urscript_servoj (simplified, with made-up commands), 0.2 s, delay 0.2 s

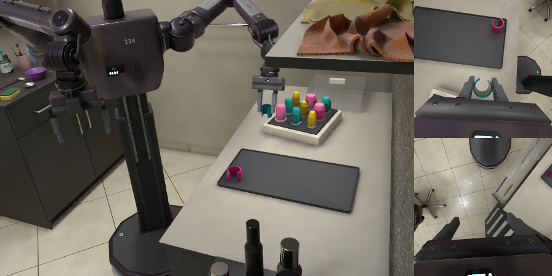R joints 136 17 -129 82 -75 46 146, 539 -133 328, 0 0 -100, 0 100 0, 110. L joints 57 129 -76 124 -48 23 -122, 287 473 162, 31 -24 -92, -60 -80 0, 39. Torso joints 767. Base. Camera 1476 4 780, -85 17 -49, 24 97 -9
right: servoj([2.3656, 0.2949, -2.2431, 1.4321, -1.3152, 0.7949, 2.5480])
right: rq_move(0)
left: servoj([0.9919, 2.2481, -1.3224, 2.1699, -0.8433, 0.3939, -2.1225])
left: rq_move(165)
set_torso([0.767])
set_base([0.000, 0.000, 0.0000])

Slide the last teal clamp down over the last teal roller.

right: servoj([2.3644, 0.2949, -2.2434, 1.4316, -1.3142, 0.7938, 2.5482])
left: servoj([0.9451, 2.3733, -1.4467, 1.9968, -0.8009, 0.5707, -2.3854])
left: rq_move(174)
set_base([0.000, 0.000, 0.0001])
